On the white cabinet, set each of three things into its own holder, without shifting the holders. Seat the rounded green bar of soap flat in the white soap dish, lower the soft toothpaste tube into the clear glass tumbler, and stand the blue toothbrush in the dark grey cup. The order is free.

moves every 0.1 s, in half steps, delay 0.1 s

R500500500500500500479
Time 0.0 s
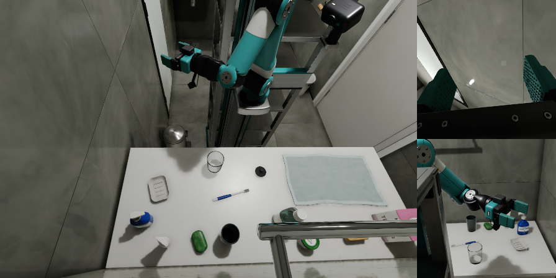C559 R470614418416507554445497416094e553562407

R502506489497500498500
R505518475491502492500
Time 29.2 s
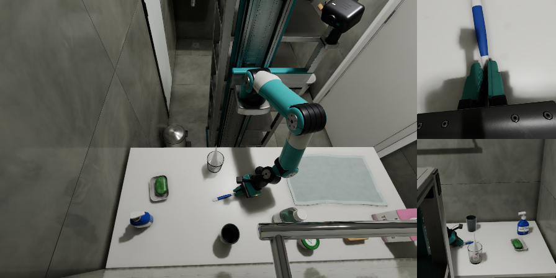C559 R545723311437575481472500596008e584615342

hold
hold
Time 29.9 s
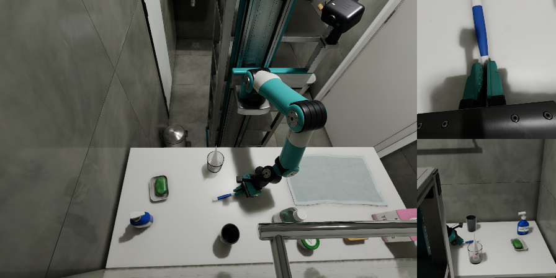C559 R545720311438577482473501596007e584612343

R498446489495514475500
R497444483494516469500
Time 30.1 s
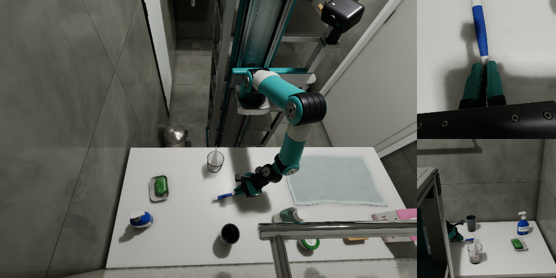C559 R545715310444581483477505597007e581606346

R496446478492518468500
R496448473492518468500
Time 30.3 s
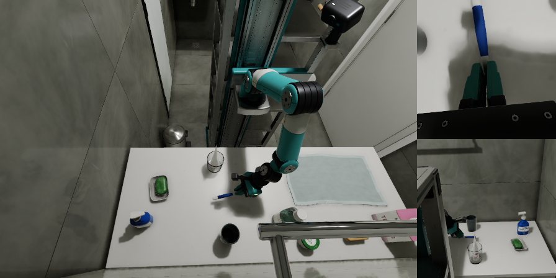C559 R544709308452587484484510598007e575599349

R493450471494518467500
R492450468494518467500
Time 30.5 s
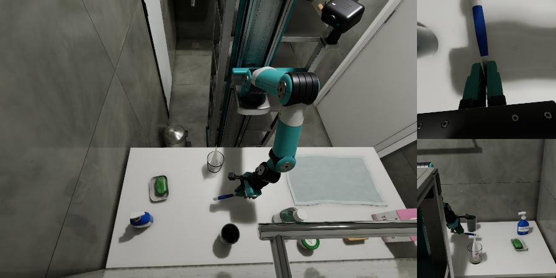C559 R544703305462591485493514599007e570593353

R494450469492518468500
R492450468492518468500
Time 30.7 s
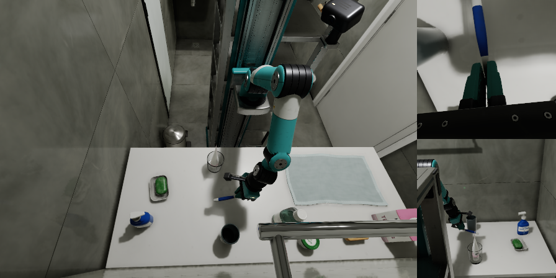C559 R543698302472595484501517599007e565589356

R492450466494518467500
R492454466492516468500
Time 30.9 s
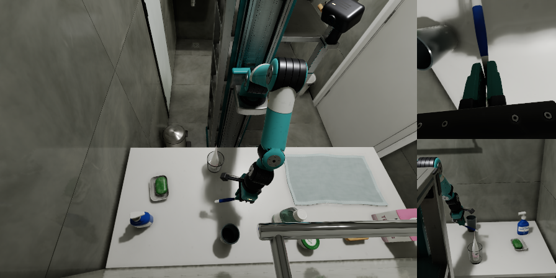C559 R542692298483597483510519598007e561587359

R491452463491518467500
R491452463494518467500
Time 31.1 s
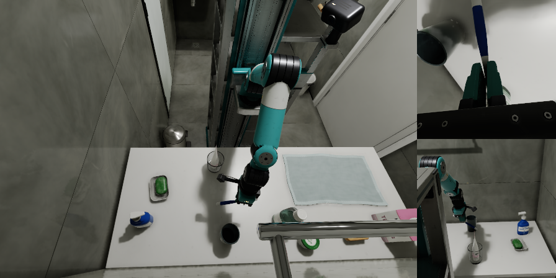C559 R541687295493598481519520596007e556585360

R491454463494518467500
R490452462492518468500
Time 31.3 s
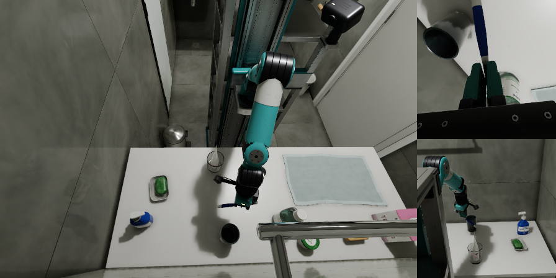C559 R541682290504598479528519594007e552585362

R489454459492518468500
R490456457492518468500
